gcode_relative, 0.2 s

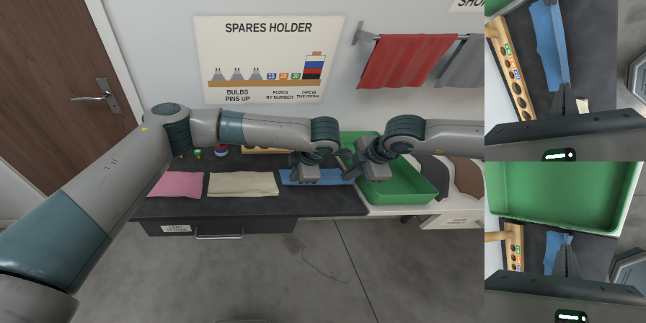R 586 -365 849, 38 0 -93, -93 -1 -38, 2. L 582 -180 849, 38 0 -93, -93 -1 -38, 2. Base. Head 0 42. Camera 139 -3 1326, 74 0 -67, 0 -100 0

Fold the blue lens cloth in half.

T1 G91 G1 X-10.8 Y-0.6 Z-7.1 A0.0 B-2.4 C0.0 S3.1
T2 G91 G1 X-10.9 Y0.1 Z-7.6 A0.0 B-2.4 C0.0 S3.0
